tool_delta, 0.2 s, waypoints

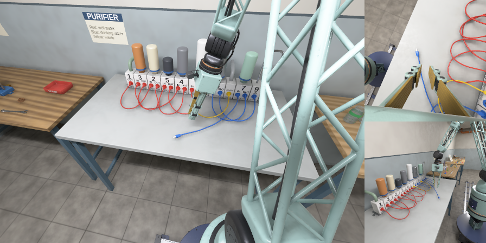R 50 525 589, -24 97 1, -4 -2 100, 27. Base. Head -24 45. Camera 651, 0 70 71, 100 0 0

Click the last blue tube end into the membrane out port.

R538473519508502474500 B500500500
